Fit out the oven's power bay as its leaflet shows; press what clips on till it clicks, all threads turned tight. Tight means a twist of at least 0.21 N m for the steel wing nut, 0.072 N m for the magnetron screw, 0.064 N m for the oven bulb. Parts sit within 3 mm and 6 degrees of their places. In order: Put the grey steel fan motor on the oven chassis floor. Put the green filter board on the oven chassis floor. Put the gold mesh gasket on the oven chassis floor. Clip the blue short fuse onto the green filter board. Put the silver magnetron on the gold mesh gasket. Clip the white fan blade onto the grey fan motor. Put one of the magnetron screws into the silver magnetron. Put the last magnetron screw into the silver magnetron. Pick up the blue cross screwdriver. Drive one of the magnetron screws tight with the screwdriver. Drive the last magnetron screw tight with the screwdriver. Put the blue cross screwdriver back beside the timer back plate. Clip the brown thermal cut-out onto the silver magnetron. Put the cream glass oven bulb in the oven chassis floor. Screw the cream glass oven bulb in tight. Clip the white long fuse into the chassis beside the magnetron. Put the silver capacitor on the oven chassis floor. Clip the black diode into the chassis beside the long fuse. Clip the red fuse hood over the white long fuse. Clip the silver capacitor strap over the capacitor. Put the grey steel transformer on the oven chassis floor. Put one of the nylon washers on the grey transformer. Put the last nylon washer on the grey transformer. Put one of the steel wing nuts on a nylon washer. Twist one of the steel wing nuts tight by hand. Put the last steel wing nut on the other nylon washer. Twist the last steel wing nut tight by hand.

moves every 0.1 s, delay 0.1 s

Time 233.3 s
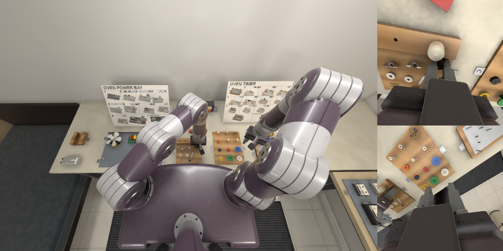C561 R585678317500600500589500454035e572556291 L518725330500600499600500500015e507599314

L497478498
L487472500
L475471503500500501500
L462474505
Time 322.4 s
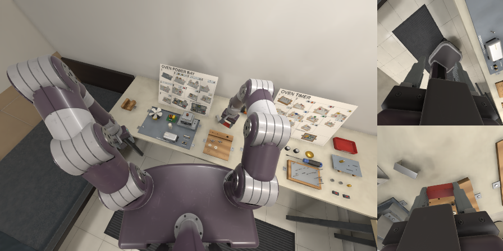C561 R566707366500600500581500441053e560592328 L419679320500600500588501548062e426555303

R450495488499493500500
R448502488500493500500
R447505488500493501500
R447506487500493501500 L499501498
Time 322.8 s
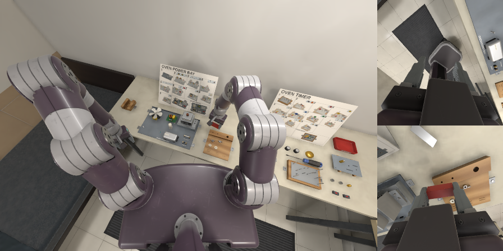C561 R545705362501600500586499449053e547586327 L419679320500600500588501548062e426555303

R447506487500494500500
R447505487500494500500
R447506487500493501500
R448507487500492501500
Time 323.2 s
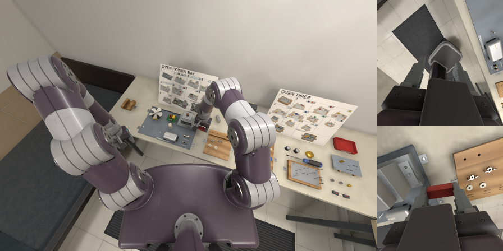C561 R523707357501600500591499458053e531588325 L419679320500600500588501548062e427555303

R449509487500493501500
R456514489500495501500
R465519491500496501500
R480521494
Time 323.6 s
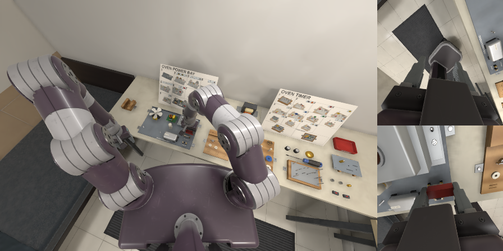C561 R504712353501600500594499466053e518592322 L420679320500600500588500548062e427555303

R492520497
R498512499
R499504499
hold
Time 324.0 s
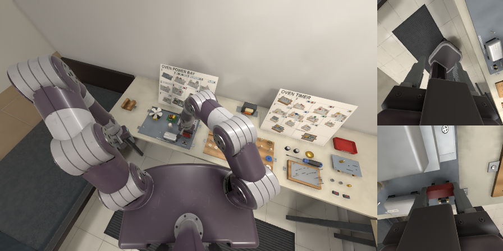C561 R501718352500600500594500467053e514599322 L420679320500600500588501548062e427555303

hold
hold
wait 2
R500503498
R500505498
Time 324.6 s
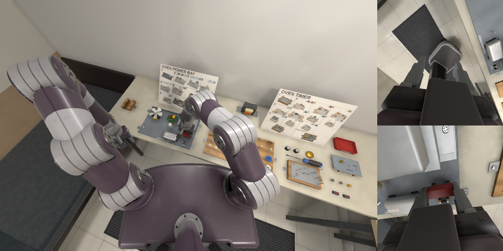C561 R501718352500600500594500467053e514600322 L420679320500600500588500548062e427555303

R499505498
R499505498
R499505498
R499505498
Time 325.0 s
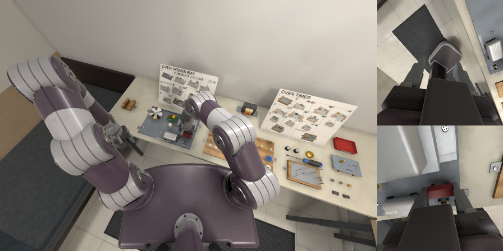C561 R501720352500600500594500467053e514602322 L420679320500600500588500548062e427555303

R499505499
R499506499
R499506499
R499505498
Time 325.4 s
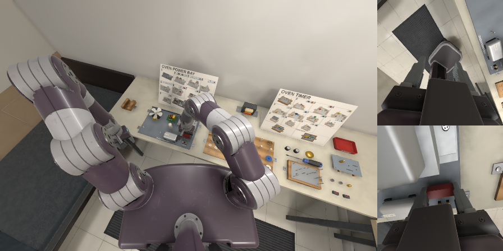C561 R501722352500600500594500467053e514603322 L420679320500600500588500548062e427555303

R500505498
R500505498
hold
R499500499
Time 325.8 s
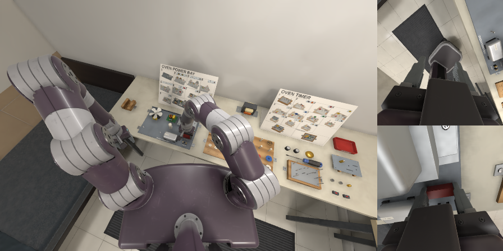C561 R501724352500600500594500467053e514605323 L420679320500600500588500548062e427555303

hold
hold
hold
hold
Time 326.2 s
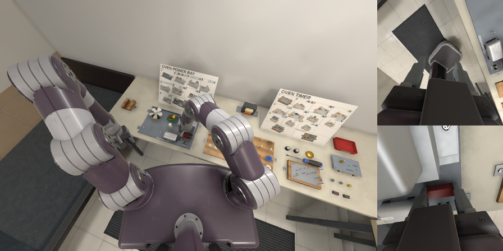C561 R501724352500600500594500467053e514605322 L420679320500600500588500548062e427555303

R499501498
hold
R499502498
R499504498
R499505498
R499506498
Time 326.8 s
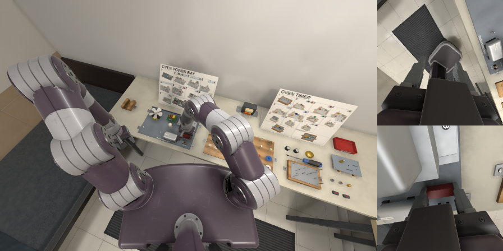C561 R501724352500600500594500467053e514605323 L420679320500600500588500548062e427555303

R499508498
R500509498
hold
hold
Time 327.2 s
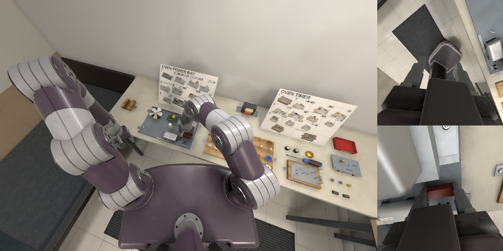C561 R501724352500600500594500467053e514605323 L420680320500600500588500548062e427555304

hold
R499505498499500500513
R499502498
hold
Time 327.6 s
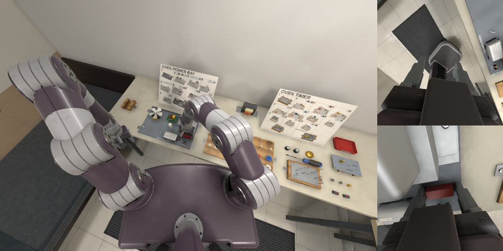C561 R501725352500600499594499467066e514606323 L420680320500600500588500548062e427555304

R499496498
R499488498
R499479498
R502472498500499499500
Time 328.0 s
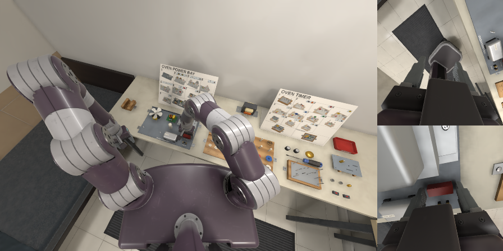C561 R501721351500600500594500467066e514603322 L420679320500600500588500548062e427555303

R507469497500495499500
R519477494500483500500
R530488492500472500500
R537495497500466499500 L499501498
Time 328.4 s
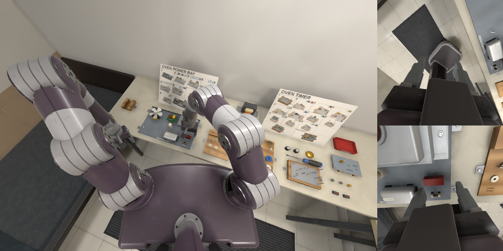C561 R507710350500600500599500484066e518591321 L420679320500600500588500548062e427555303

R538497505500464499507
R537498514500464499500
R536498519500465499500
R534498523500465499500
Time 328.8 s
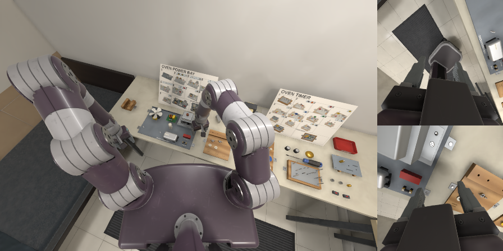C561 R523709353500600500593500536073e528588323 L420679320500600500588500548062e427555303

R532498526500465499500
R532498528501465499500
R531498529501464499500
R529498529501464499500
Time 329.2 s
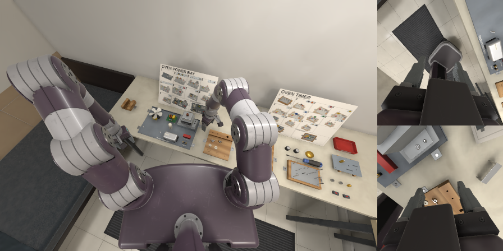C561 R537708365500600500562500579073e539590328 L419679320500600500588500548062e426555303

R527499529501465500500
R525499528501465500500
R524500526501466499500
R522501524501470499500
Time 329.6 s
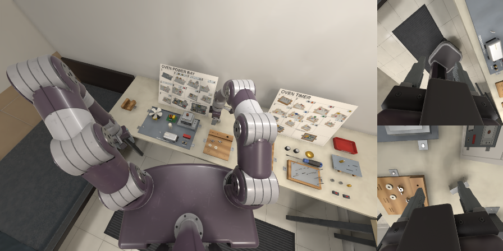C561 R549707378500600499513501599073e547595332 L419679320500600500588500548062e426555303

R519503520501475499500
R516506515501482500500
R513509510501489500500
R507507504501495499500
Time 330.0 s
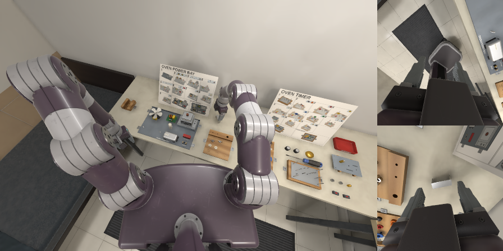C561 R558709387500600499478501598073e553605335 L419679320500600500588501548062e426555303

hold
hold
hold
hold
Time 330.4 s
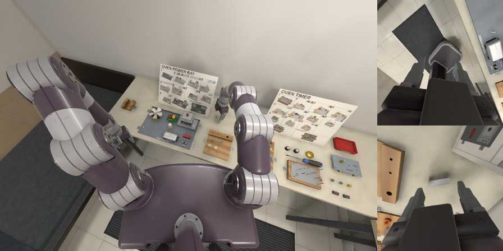C561 R559710387501600500477500597073e553605335 L419679320500600500588501548062e426555303

hold
R500507497
R500514496
R500517496
R500517497
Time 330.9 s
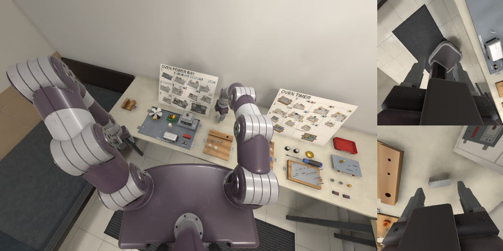C561 R559714387501600500477500597073e554609335 L419679320500600500588501548062e426555303

R500516497
R499512497
R499509497
R499507498
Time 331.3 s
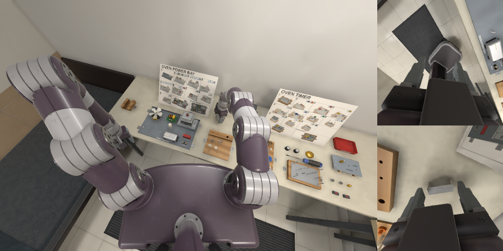C561 R559720387500600500477500597073e554614335 L419679320500600500588501548062e426555303

R499504497
hold
hold
hold
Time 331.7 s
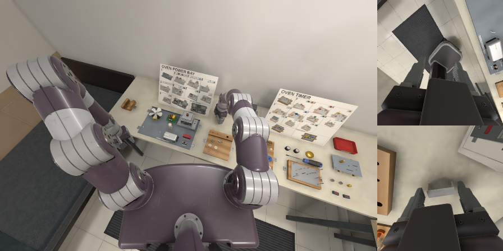C561 R559722387501600500477500597073e554616335 L419679320500600500588501548062e426555303

R499499498500500500460
R499499498500500500460
R499500498500500500460
R499500497500500500490
R499500497500500500490
